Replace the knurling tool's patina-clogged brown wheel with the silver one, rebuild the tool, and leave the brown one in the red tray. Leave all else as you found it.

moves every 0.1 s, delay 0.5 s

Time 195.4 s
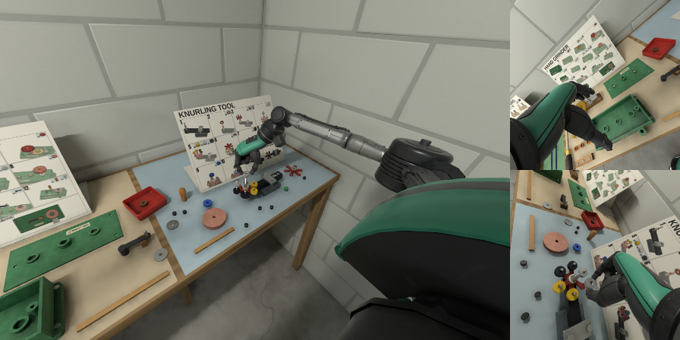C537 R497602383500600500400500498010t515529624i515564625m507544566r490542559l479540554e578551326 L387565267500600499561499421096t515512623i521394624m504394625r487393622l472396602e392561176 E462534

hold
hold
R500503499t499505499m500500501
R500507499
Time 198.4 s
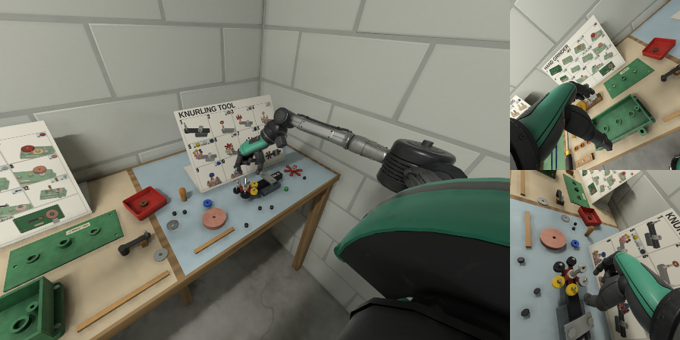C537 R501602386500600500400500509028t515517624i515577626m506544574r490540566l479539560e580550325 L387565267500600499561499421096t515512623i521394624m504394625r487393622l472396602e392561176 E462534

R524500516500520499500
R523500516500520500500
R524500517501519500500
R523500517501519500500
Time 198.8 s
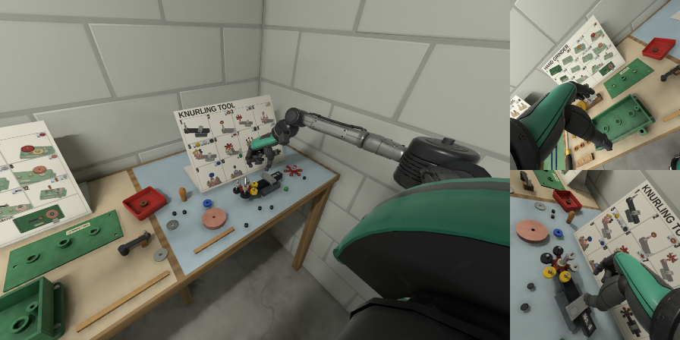C537 R509602392499600500405499533028t515517624i515577626m506544574r490540566l479539560e584548322 L387565267500600499561499421096t515512623i521394624m504394625r487393622l472396602e391561176 E462534

R523500517500519499500
R523500516500519499500
R523499516500520499500
R524500517500520500500
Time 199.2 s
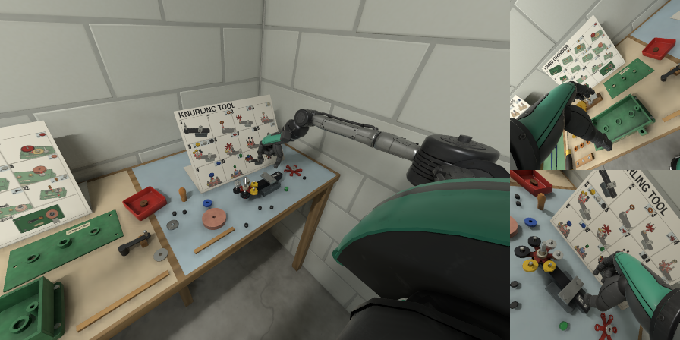C537 R518602399499600500418500558028t515517624i515577626m506544574r490540566l479539560e588545320 L387565267500600499561499421096t515512623i521394624m504394625r487393622l472396602e392561176 E462534

R524500517500519500500
R523500517501519500500
R522500516501519499500
R520502515500519499500
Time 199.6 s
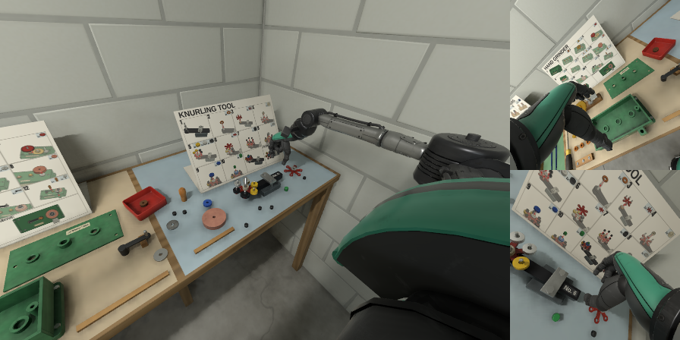C537 R529602407500600500440500580028t515517624i515577626m506544574r490540566l479539560e590544319 L387565267500600499561499421096t515512623i521394624m504394625r487393622l472396602e392561176 E462534

R519506514500519499500e494500505
R517514513500516500500
R516523511501512500500
R511530507500507499500
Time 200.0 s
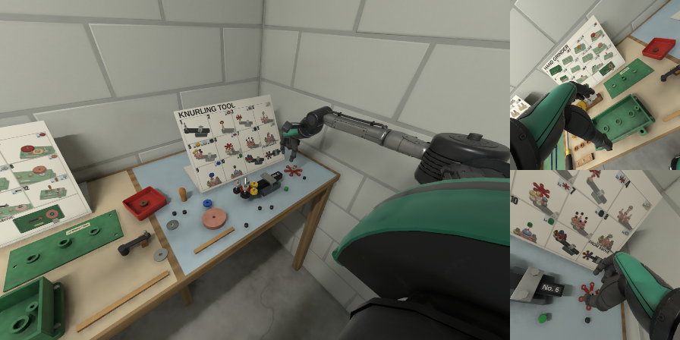C537 R538602414499600500464500593028t515517624i515577626m506544574r490540566l479539560e590544319 L387565267500600499561499421096t515512623i521394624m504394625r487393622l472396602e391561176 E462534

R505528503
R501518501
R501507500
hold
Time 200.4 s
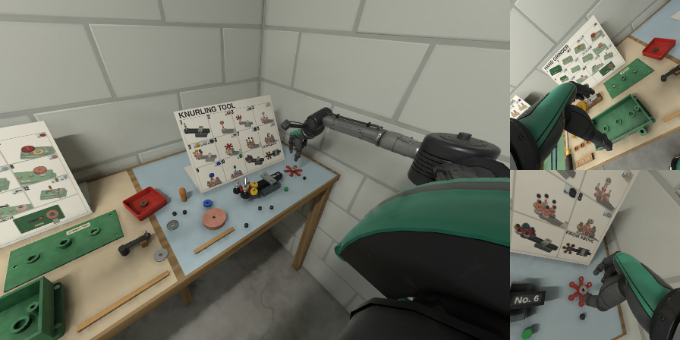C537 R546607420499600500486500599028t515517624i515577626m506544574r490540566l479539560e588545321 L387565267500600499561499421096t515512623i521394624m504394625r487393622l472396602e392561176 E462534

hold
hold
R500511498
R501521498500499500500t500504500i500496500
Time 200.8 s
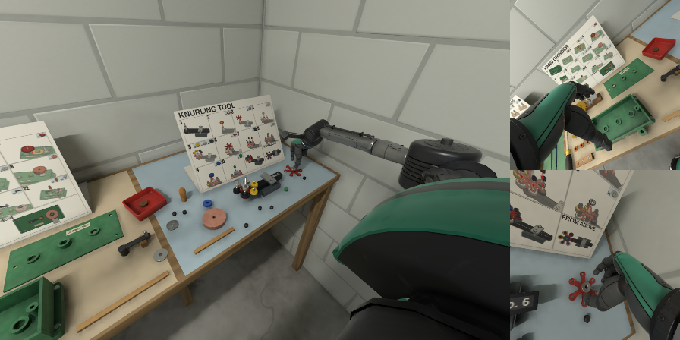C537 R547615421500600499488501599028t515517624i515577626m506544574r490540566l479539560e586548321 L387565267500600499561499421096t515512623i521394624m504394625r487393622l472396602e392561176 E462534

R501523498t500509500i500491500
R501517500t500512500i500487500
R500509499t500511500i500489500
Rt500503500i500495499l500500499
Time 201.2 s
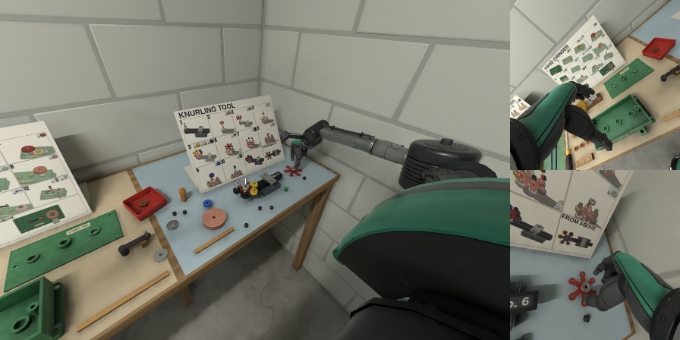C537 R547617420500600500488500599028t515517624i515577626m506544574r490540566l479539560e585548322 L387565267500600499561499421096t515512623i521394624m504394625r488393622l472396602e392561176 E462534

Rt500507498i501492497m500500497r500500497l500500498
Rt501507498i502491497l501500497
Rt501509498i501489498m500500497r500500497
Ri501490498m500500497r500500497l501501497
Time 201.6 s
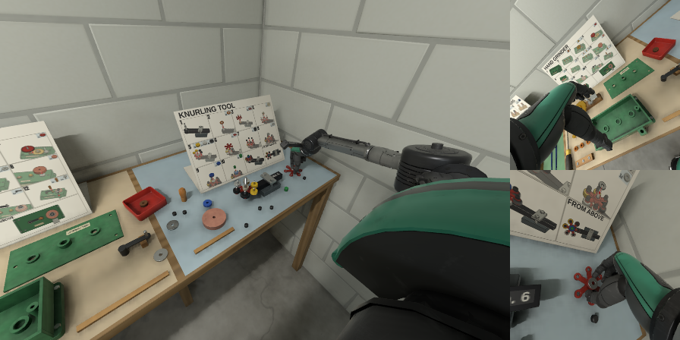C537 R547623420500600500487500599014t515526625i515567626m506544574r490540566l479539560e584551322 L387565267500600499561499421096t515512623i521394624m504394625r487393622l472396602e392561176 E462534

Rm500500497r500500497
Ri501490497m500500497r500500497l500500498
Rm500500497r500501497l500500498
R501502500500500500500
Rm500500497r500501498l500501498
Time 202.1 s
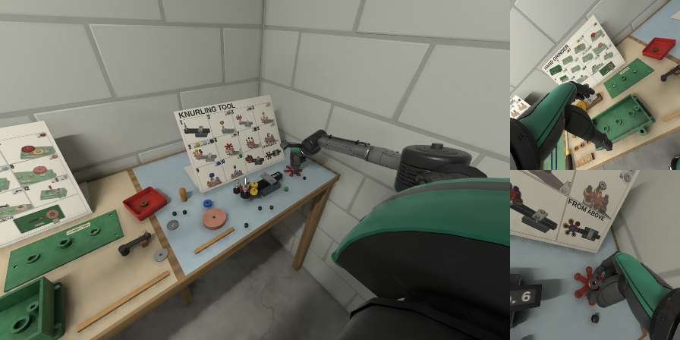C537 R547624420500600500487500599012t515528624i515565626m506544571r490540563l479539557e584551322 L387565267500600499561499421096t515512623i521394624m504394625r487393622l472396602e392561176 E462534

hold
Rm500500497r500501498l500501498
hold
hold
R501501500m500501499r499501499l500501499
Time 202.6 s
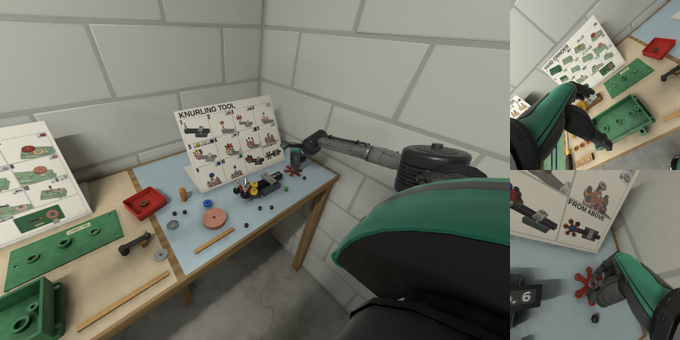C537 R547624420500600500487500599012t515527624i515565625m507544566r490541559l479540554e584551322 L387565267500600499561499421096t515512623i521394624m504394625r487393622l472396602e392561177 E462534

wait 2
R501499500
R501496500
R501494500
R500491500t500507499i501494499m500500501l501500501
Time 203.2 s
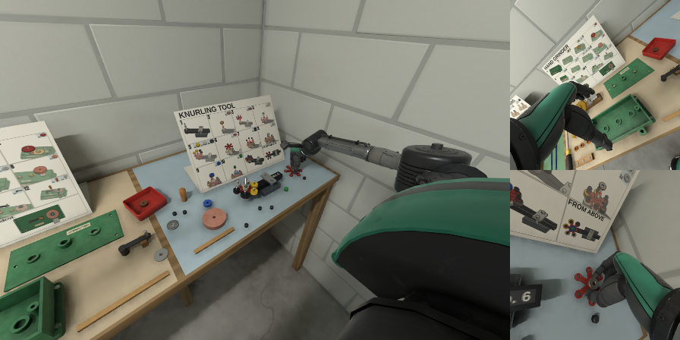C537 R547624420500600500487500599013t515527624i515565625m507545562r490542556l478542551e584551322 L387565267500600499561499421096t515512623i521394624m504394625r487393622l472396602e392561177 E462534

R499482500m500499502r500500501
R499470500i501493499r500500502
R500456500t500507498i501492498m500500502l501499501
R499449498500499500500t500508498i501491498
R491450492500497500500i501490497m500501500r500501499
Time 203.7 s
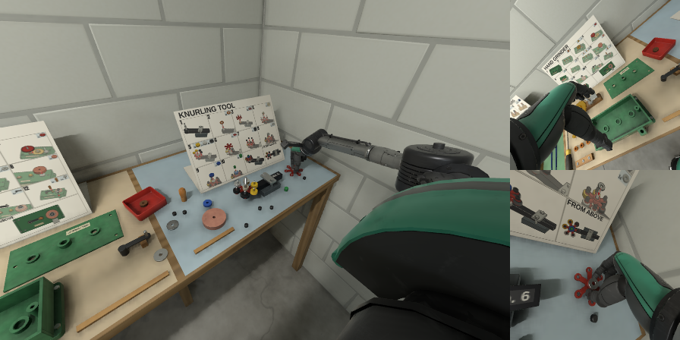C537 R547623420500600500487500599012t515528624i515564625m507545562r489542556l478542551e585550321 L387565267500600499561499421096t515512623i521394624m504394625r487393622l472396602e392561176 E462534

R481458483500496500500t501509498m500500499l500501499
R470474474499494500500
R464488468499492500500m500500499
R460498464499490500500
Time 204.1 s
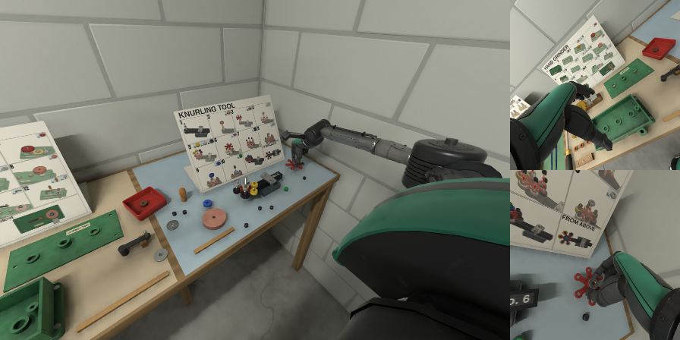C537 R547609420500600500487500599012t515528625i515565626m507545564r490542558l479541552e588545320 L387565267500600499561499421096t515512623i521394624m504394625r487393622l472396602e392561176 E462534

R459500464500490501500
R459500464500491501500
R459500463499491500500
R459500463499491500500
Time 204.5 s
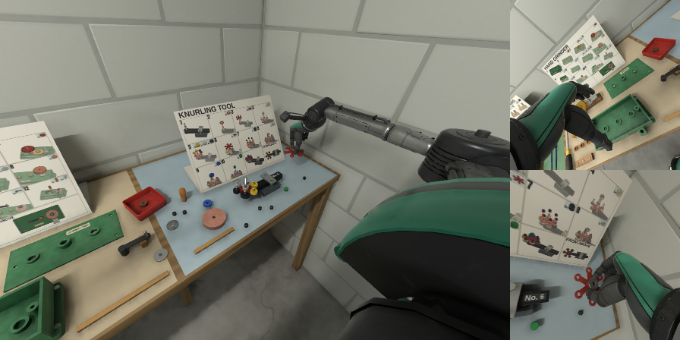C537 R538595412500600500480500598012t515528625i515564625m507545564r490543557l478542551e592541318 L387565267500600499561499421096t515512623i521394624m504394625r487393622l472396602e391561176 E462534

R459500464499491500500
R459499465500491500500
R461499465500491500500
R467499470499492501500e492503506
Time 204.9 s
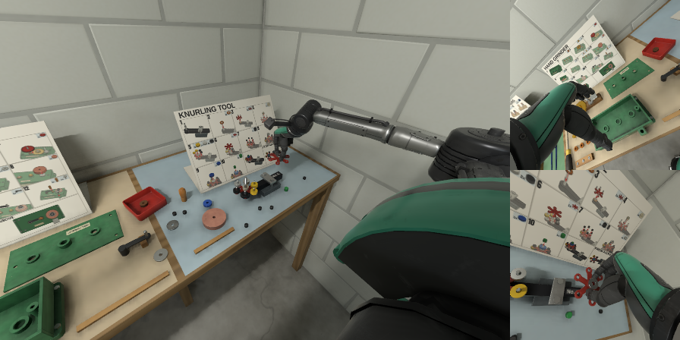C537 R522595397500600501468499595012t515528625i515564625m507545563r490543557l478542551e593540317 L387565267500600499561499421096t515512623i521394624m504394625r487393622l472396602e391561176 E462534

R475500478499494500500
R486499489
hold
hold
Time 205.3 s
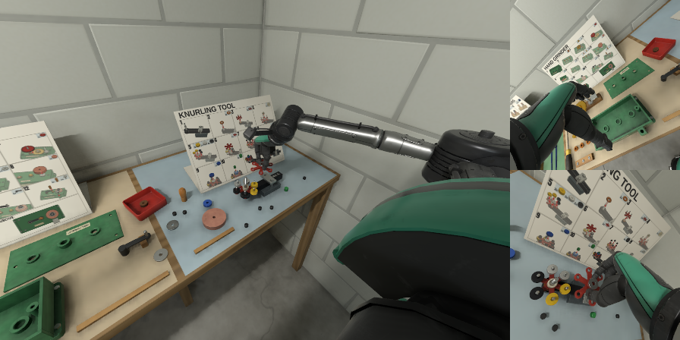C537 R505595382500600501456500590012t515528625i515564625m507545563r490543557l478542551e591543319 L387565267500600499561499421096t515512623i521394624m504394625r487393622l472396602e392561176 E462534

R501499500
hold
hold
hold
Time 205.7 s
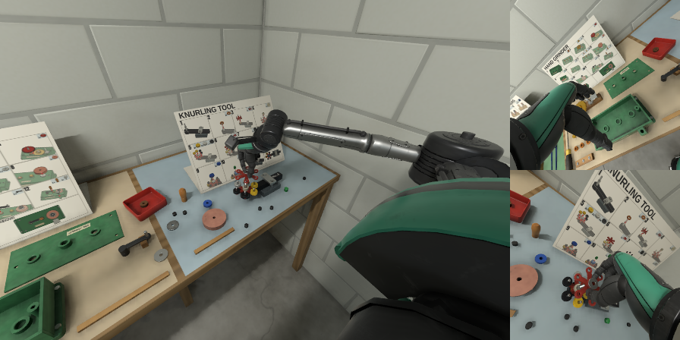C537 R497595375500600500450500586012t515528625i515564625m507545563r490543557l478542551e588544320 L387565267500600499561499421096t515512623i521394624m504394625r487393622l472396602e392561176 E462534

R499504499
R498509497500501501500
R498512497
R500510499
R500508500
